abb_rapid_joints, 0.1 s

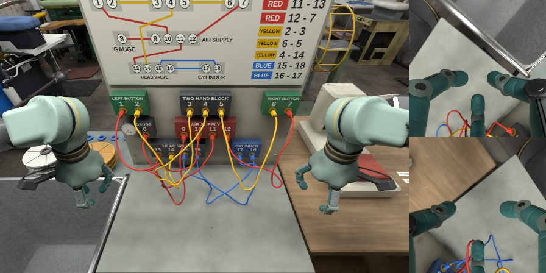R joints 89 58 -85 127 130 -124 1, 404 -291 1098, 5 -13 -99, -34 93 -14, 60, tips 0 -38 147, 33 19 146, -33 19 146. L joints 83 56 -78 127 133 -130 7, 403 285 1098, 4 13 -99, 34 93 14, 27, tips 0 21 147, 19 -11 146, -19 -11 147. Torso joints 491. Base. Head 0 40. Camera 111 0 1535, 76 0 -65, 0 -100 0
T_ROB_R: MoveAbsJ [88.8,57.8,-84.6,126.8,129.7,-123.7,1.3], vmax, fine, tool0;
T_ROB_R: g_MoveTo 59.9;
T_ROB_R: Set_thumb [0.0,-38.0,146.7];
T_ROB_R: Set_index [33.0,19.1,146.4];
T_ROB_R: Set_middle [-32.7,19.1,146.3];
T_ROB_L: MoveAbsJ [83.5,56.2,-77.8,126.7,133.4,-130.4,6.7], vmax, fine, tool0;
T_ROB_L: g_MoveTo 27.4;
T_ROB_L: Set_thumb [0.0,21.5,146.6];
T_ROB_L: Set_index [19.1,-10.9,146.4];
T_ROB_L: Set_middle [-18.8,-10.6,146.9];
Set_torso [490.7];
Set_base [0.0,0.0,0.0];
Set_head [0.1,40.3];

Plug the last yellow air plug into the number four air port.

Stop;
